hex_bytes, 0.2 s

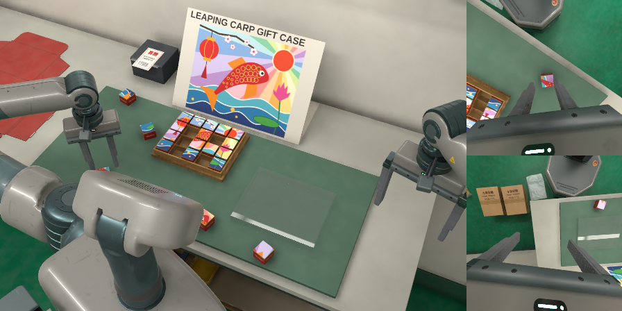R 351 869 598, 0 100 0, -78 0 62, 128. L -351 1043 886, 0 100 0, -96 0 -27, 50. Base. Camera 1921, -1 75 66, 100 1 0

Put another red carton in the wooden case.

8008008008008008000007FF8168087FC8038119C0800800800
